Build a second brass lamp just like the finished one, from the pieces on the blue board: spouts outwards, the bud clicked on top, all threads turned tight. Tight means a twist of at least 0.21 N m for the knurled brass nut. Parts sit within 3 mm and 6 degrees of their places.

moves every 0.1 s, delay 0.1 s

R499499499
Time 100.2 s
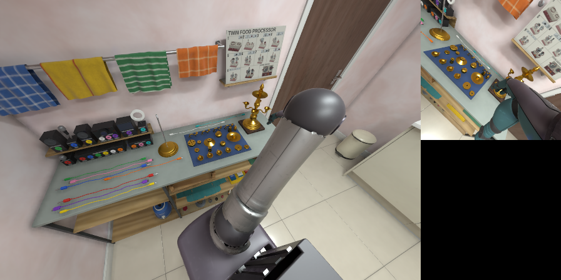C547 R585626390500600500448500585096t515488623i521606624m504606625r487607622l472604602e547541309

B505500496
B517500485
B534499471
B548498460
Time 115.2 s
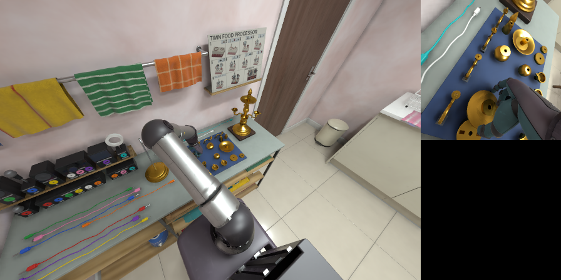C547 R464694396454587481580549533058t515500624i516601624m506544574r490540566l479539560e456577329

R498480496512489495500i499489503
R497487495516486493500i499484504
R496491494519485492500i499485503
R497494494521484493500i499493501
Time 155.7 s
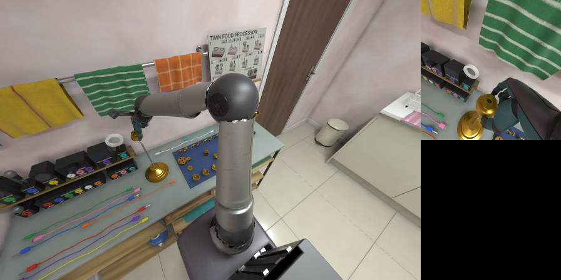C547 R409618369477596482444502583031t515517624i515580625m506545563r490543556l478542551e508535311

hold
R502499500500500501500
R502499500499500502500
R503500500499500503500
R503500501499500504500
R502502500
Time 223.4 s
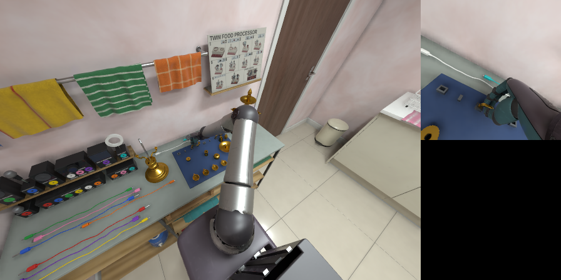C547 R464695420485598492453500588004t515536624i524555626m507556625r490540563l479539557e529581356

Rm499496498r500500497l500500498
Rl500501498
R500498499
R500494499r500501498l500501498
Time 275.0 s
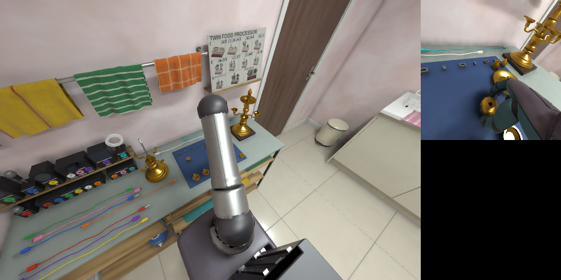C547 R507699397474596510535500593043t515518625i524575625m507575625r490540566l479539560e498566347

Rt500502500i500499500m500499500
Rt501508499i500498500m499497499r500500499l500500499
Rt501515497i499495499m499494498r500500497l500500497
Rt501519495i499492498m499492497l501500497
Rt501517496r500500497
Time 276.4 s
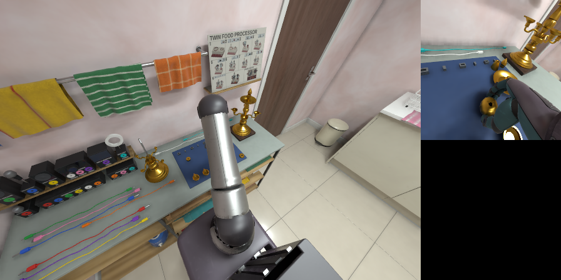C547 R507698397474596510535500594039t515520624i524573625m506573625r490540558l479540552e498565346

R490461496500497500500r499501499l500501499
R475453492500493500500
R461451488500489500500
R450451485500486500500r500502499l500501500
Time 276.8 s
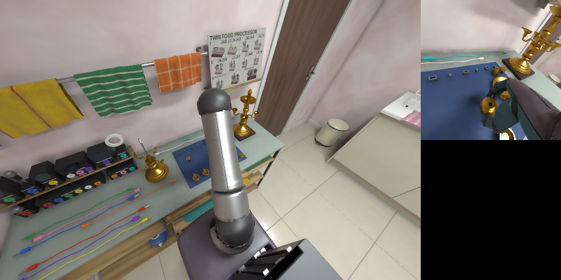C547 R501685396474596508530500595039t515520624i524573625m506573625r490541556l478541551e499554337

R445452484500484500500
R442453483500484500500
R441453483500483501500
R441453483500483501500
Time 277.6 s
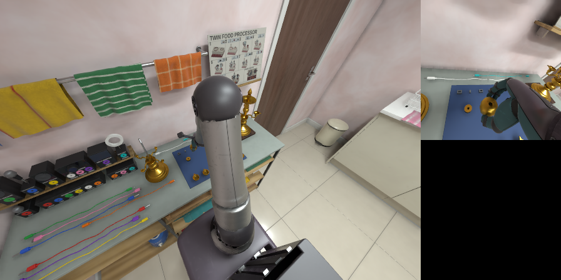C547 R468659386473596500498500600038t515520624i524573625m506573625r490543556l478542551e500537314

R441453483500484501500
R441453483500484501500
R441453483500483501500
R441453483500483500500
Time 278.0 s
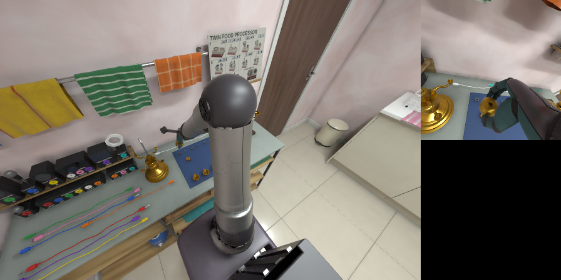C547 R447643380473596495479500598038t515520624i524573625m506573625r490543556l478542551e506533304

R441453483500483501500
R441453483500483501500e509500502
R441453483500483501500e506502505
R441453483500484501500e502503509
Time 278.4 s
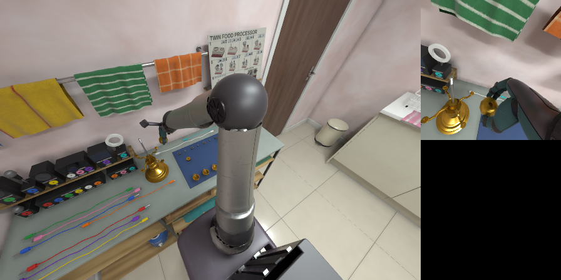C547 R431631376474596490464500593038t515520624i524573625m506573625r490543556l478542551e508532304

R442454483500484501500
R447459485500485501500
R455468487500487501500
R469485490500491500500
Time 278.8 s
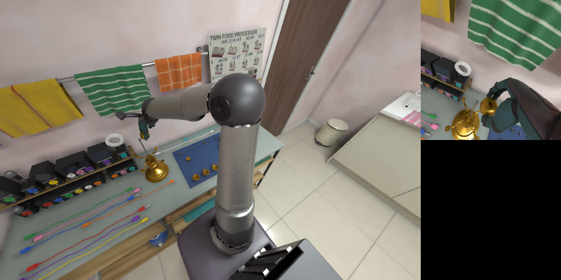C547 R414618371476596486449499586038t515520624i524573625m506573625r490543556l478542551e509533306

R482500493
R492507497
R498506499500499501500
hold
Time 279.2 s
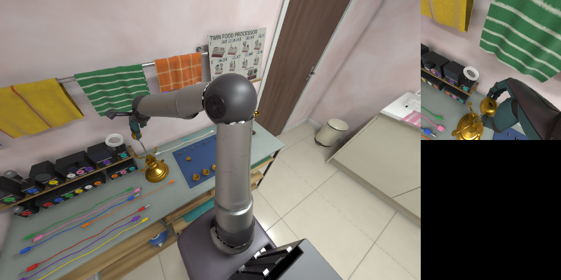C547 R408617369477596485444500583038t515520624i524573625m506573625r490543556l478542551e506535309

hold
hold
R501498499t500518496m501491498
hold
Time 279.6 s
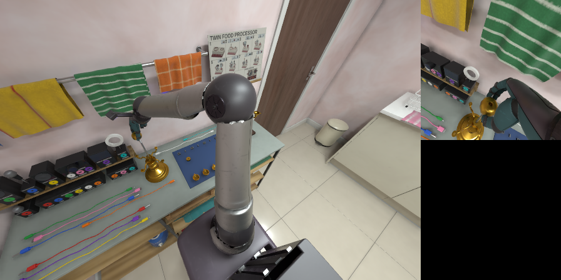C547 R407617369476596485444499583038t515520624i524573625m506573625r490543556l478542551e506535310

hold
R502498499
hold
hold
R502499500501500499500t503518496
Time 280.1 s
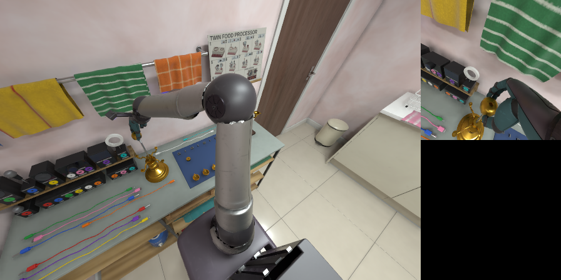C547 R407617368476596485444499583039t513520624i524573625m507574625r490543556l478542551e506535310

R502499500
R503499500
R503499499501500499500
R503501499
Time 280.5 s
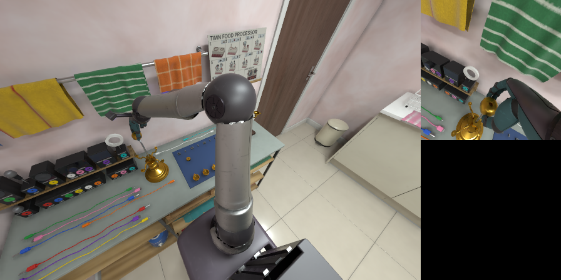C547 R408617369477596485444499583039t514520624i524573625m507574625r490543556l478542551e506535310

R502504499
R502506499
R502507500
hold
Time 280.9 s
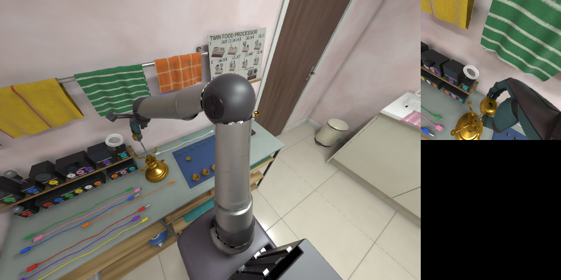C547 R408619369478596486444499583039t514520624i524573625m507574625r490543556l478542551e505535310

R501502499
R501500499
R501499499
hold
Rt503518496i498490498
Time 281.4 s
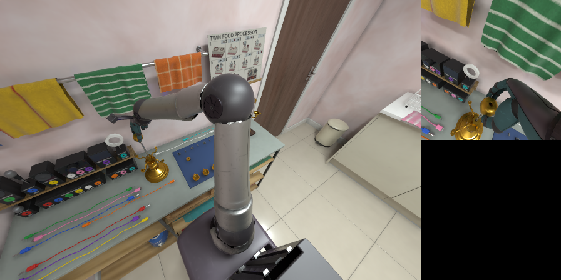C547 R408620369478596486444499583039t514520624i524573625m507574625r490543556l478542551e505535310

hold
hold
hold
R502499500
hold
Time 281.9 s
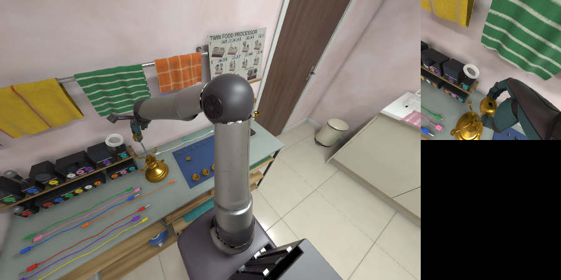C547 R408620369478596486444499583039t515520624i523573625m507574625r490543556l478542551e505535310

hold
R502510500
R502522499
R502539499
R501550500499500501500
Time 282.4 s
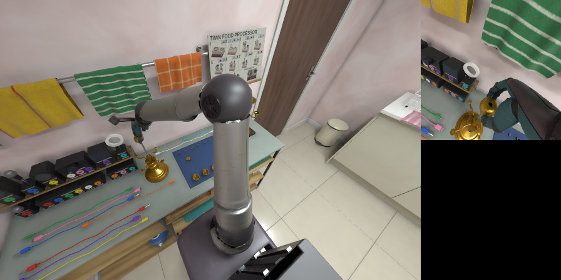C547 R408625369478596486444499583039t515520624i523573625m507574625r490543556l478542551e504536312

R501559499
R501561500
R502558499
R502550499
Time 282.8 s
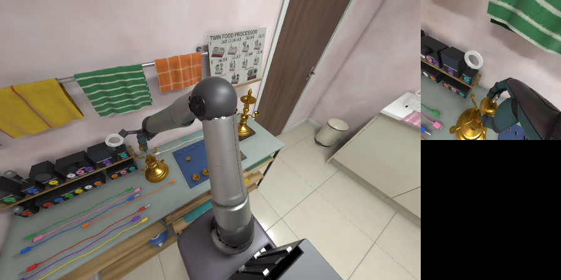C547 R408644369477596485444500583039t515519624i523573625m507573625r490543556l478542551e496540318

R502538499
R502526499
R502515499
hold
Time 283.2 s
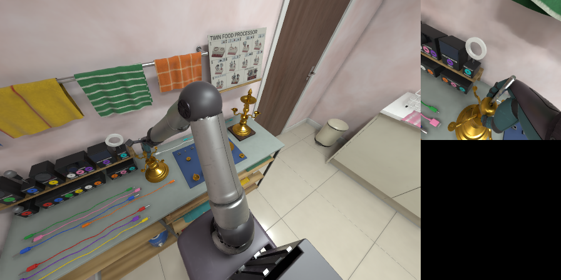C547 R408654369477596485444500583039t515519624i523573625m507573625r490543556l478542551e491543320

hold
hold
hold
Rt500509499i499495500m500495499
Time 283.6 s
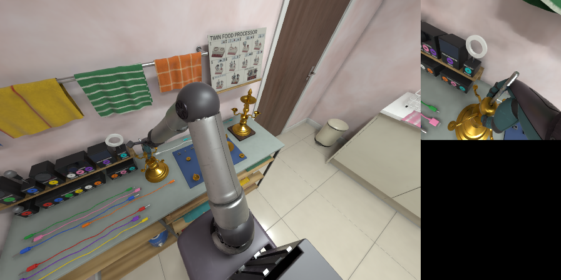C547 R408655369477596485444499583039t515519624i523573625m507573625r490543556l478542551e490543320

R501500500t499500500i500499500m500499500
Rt500498500i500502500m500502500
Rt500496500i500504500m500504500
Rt500493500i500509500m500509500r500499502l500499501
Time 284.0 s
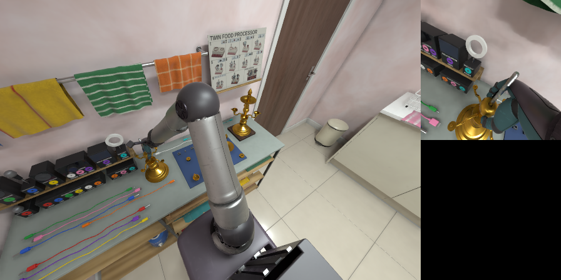C547 R408655369477596485444500583044t515517624i524575625m507576626r490543556l478542551e490544320

Rr500497503l501498505
Rt500496500i500505500r500498506l500499503
Rt500499500m499501500r500499504l501498505
Rl501499504
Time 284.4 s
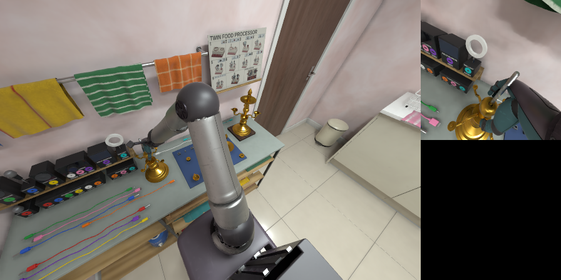C547 R408655369477596485444500583057t515511625i524582625m507583626r490540560l478541554e490544320

Rr500500502
Rr500500502
Rr500500502l500500502
Rr500500502
Rr500500502
Rr500500502
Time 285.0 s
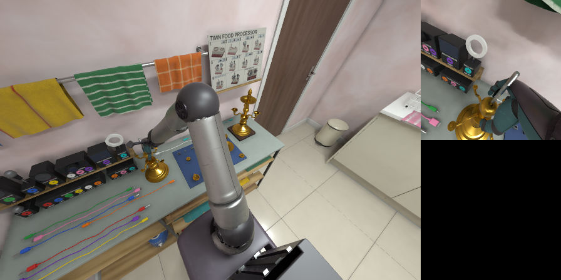C547 R408655369477596485444500583057t515511624i524582626m506583626r490540564l479539559e490544320

R505496502
R512490506
R523487514
R537487522500502500500
R548493530500505500500
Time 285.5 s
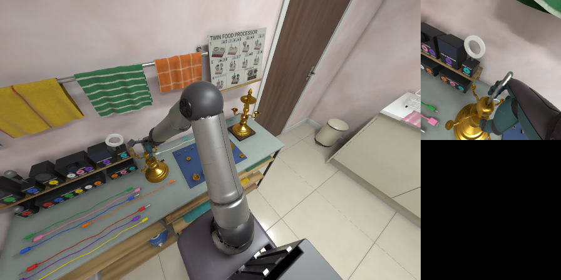C547 R411653370477596485444499583057t515511624i524582626m506583626r490540566l479539560e493543321

R557503535500509500500
R561512537500512500500
R563518538500514500500
R564520539500514500500
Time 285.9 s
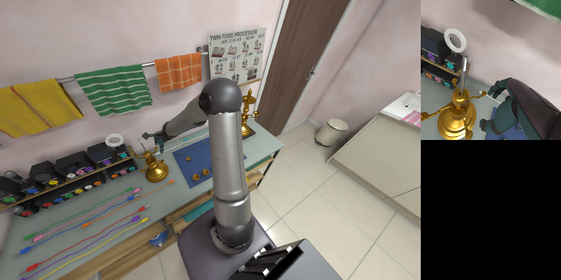C547 R425653380476596487450500587057t515511624i524582626m506583626r490540566l479539560e504543325

R564521539500515500500
R565522539500515500500
R564522539500515500500
R565522539500515500500
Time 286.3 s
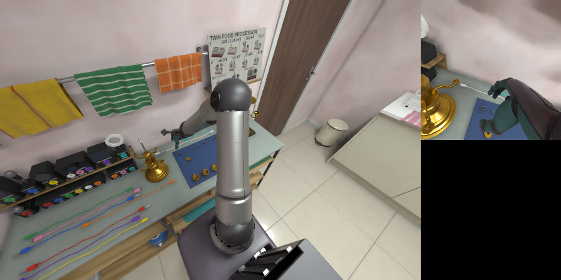C547 R447660394474596491466500594057t515511624i524582626m506583626r490540566l479539560e512546330

R564522539500515500500
R564522539500515500500
R564522538500515500500
R564522538501515500500
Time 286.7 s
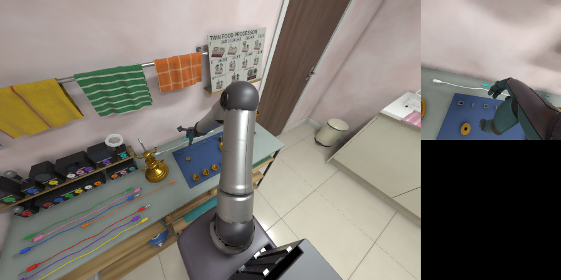C547 R466667407473596495481500598057t515511624i524582626m506583626r490540566l479539560e519551336

R564522538501515500500
R563521539501514500500
R563521539500514499500
R564522538500515499500
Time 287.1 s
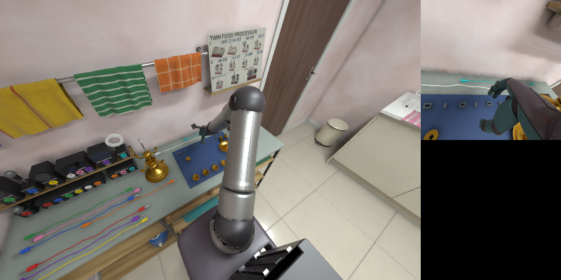C547 R482673418472596499494500600057t515511624i524582626m506583626r490540566l479539560e524556340

R564522538500515499500
R562522537500515500500
R560522536500514500500
R552523531500512500500
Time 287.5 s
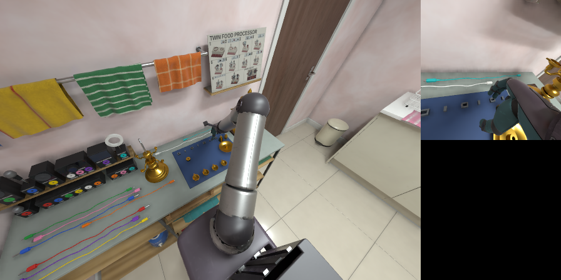C547 R501680430473596503510500600057t515511624i524582626m506583626r490540566l479539560e531564345

R539523523501509500500
R524519514501506500500
R512512507
hold
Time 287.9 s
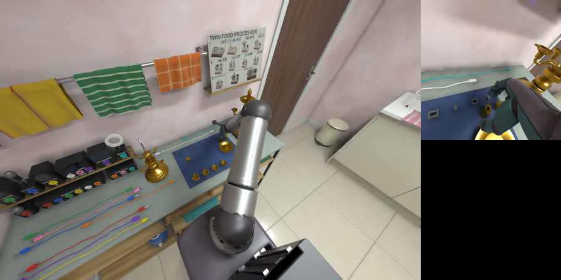C547 R515687439473596505521500598057t515511625i524582626m506583626r490540566l479539560e535573350

hold
hold
hold
hold
hold
